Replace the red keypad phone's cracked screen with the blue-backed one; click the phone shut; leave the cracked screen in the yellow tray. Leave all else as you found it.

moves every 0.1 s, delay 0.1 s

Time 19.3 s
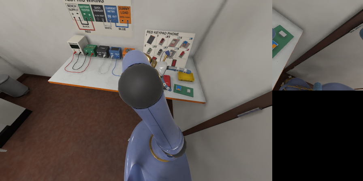C555 R558597342591537478484482403142t500418647i571541647m429541647e501540281

hold
R501500500
R503499501501499502500
R507499502502498504500e508495495
R513499502503497507500e512493492
R517501503504496510500e518489489
R522503505505494512500e525487486
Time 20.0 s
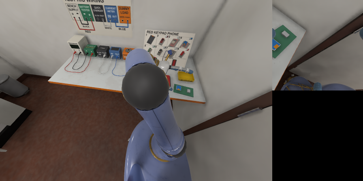C555 R562596343588544483489484402142t500418647i571541647m429541647e507537278

R526506506506493515500e532486485
R529512507506492518500e540486485
R532520509507491520500e548487486
R533529512507488521500e555489488
R535537518506483521500e561493492
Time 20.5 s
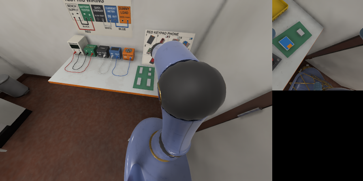C555 R577604347571570501506495400142t500418647i571541647m429541647e529530270

R538536529505473515500e560498497
R538515546504459500500e541502498
R531480557502448481500e513501496
R516456558498444466500e490499496
R501451553494445459500e479498499
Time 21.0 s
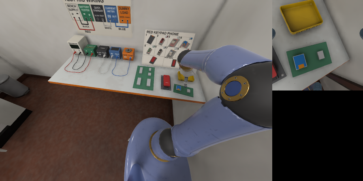C555 R595608369556570544567492426142t500418647i571541647m429541647e546530268

R488458548490447456500e476499505
R479472543485448455500e478500510
R472488536480449455500e482501513
R469504528477450456500e489502514
R469519518474451458500e494503515
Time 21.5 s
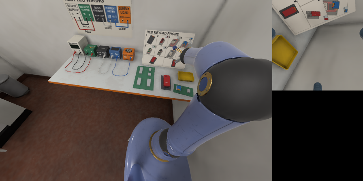C555 R585593392540548578563423515142t500418647i571541647m429541647e536530274

R472532507472453461500e497503516
R476540498472455466500e500503518
R480544492472459472500e503504518
R484543487474464477500e505505517
R487538485477469481500e506504515
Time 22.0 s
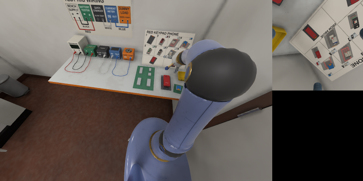C555 R571613393514570570472436571142t500418647i571541647m429541647e536532283

R488530486481474485500e507503512
R490522489484479489500e508503509
R492515492488483491500e507503507
R495511494491487493500e506502506
R496507496493490494500e505501504
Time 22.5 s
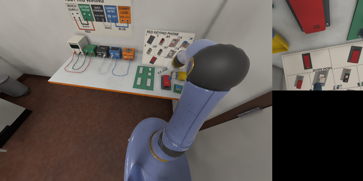C555 R566627386508586550430469565142t500418647i571541647m429541647e540533287

R497505497494492495500e505501503
R498503498496494496500e504501502
R499502498498496498500
R499501499499498499500
R500500500
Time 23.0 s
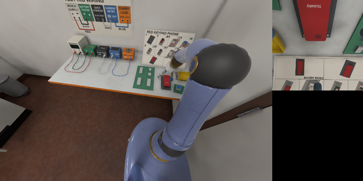C555 R565629385509589545421479558142t500418647i571541647m429541647e541533288

hold
hold
hold
R501500498 B502501500
R502500495 B504502500
R502500493 B507503500
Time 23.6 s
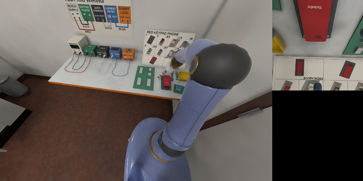C555 R565629384509589544421479558142t500418647i571541647m429541647e542533287

R503499490 B509503500
R504500489 B511504500
R505500487 B513505500
R504500487 B513506500
R505500486 B513505500
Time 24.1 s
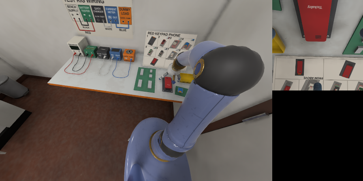C555 R567629378509589545421479558142t500418647i571541647m429541647e542532282

R505499487 B512505500
R504500490 B511504500
R502500492 B509504500
R503500494 B506503500
R501500496 B503501499
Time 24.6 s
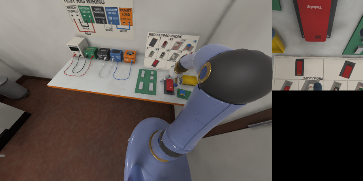C555 R569629373509589545421479558142t500418647i571541647m429541647e542531278

hold
hold
hold
R501503504494500501500t500503500i497498500m503498500
R502507509488500502500t500509500i492496500m508496500
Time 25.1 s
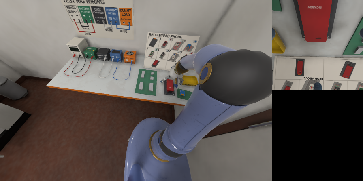C555 R569630373509591541421481559142t500419647i570540647m430540647e542531280

R501509511485500503500t500512500i490494500m510494500
R501508510484500503500t500510500i491495500m509495500
R502509509483500504500t500507500i491495500m509495500
R502510509483500504500t500506500i491495500m509495500
R501510509486500503500t500505500i491495500m509495500
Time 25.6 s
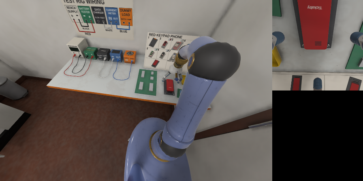C555 R570635377502599512422494563113t500434647i555532647m445532647e545538299

R501510507489500502500t500506500i491494500m509494500
R501506504494500501500t500507500i491494500m510494500
R500502501t500508500i491494500m510494500
R500500499500500500500t500508500i496498500m504498500
R500500500t500508500i496498500m504498500
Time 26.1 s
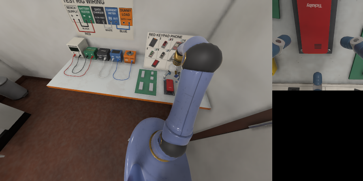C555 R570638379501600502422499563085t500445647i542524647m458524647e546543306

Rt500508500i497498500
Rt500497500i498499500
Rt500506499i487493498m513493498
Rt500503500i499500500m501499500
Rt500505500i501501500
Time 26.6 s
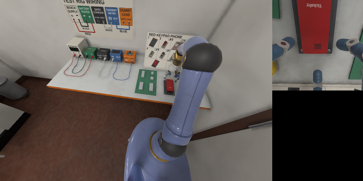C555 R570638379501600502422499563068t500453647i534520646m466520646e546543306

R500500497t500502500
R501499493
R502500491
R502502492499500500500
R501503494
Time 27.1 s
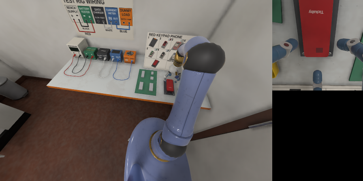C555 R571638375501600502422499563073t500455647i538522647m461522647e546541304

hold
hold
hold
R500505499
R500510499501501500500
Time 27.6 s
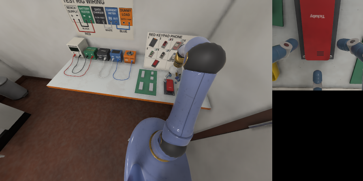C555 R571640375501600501422500563073t500455647i538522647m461522647e546541304

R500512499
R500511499500500500500
R500509500
R500506500t500503500i498498500m503499500
R500503500t500508500i493496500m508496500
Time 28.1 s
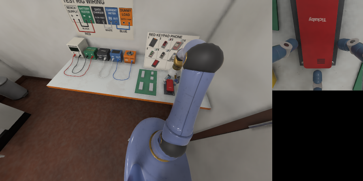C555 R571645374501600501423499563073t500456647i538522647m462522647e547543306

Rt500502500i497498500m503499500
Rt500509498i489494497m511494497
Rt500504500i497498500m504498500
Rt500504500i501500500m503498500
Rt500506499i492495498m507496498
Rt500513496i481489494m517490494
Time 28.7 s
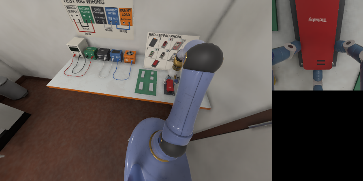C555 R571645374501600502423499563058t500463647i533519646m470518646e547543306

Rt500519493i474485489m524486489
Rt500519494i476485490m523487490
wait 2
R500497499i477484490
R500495499
R500494499i479483490m519489492
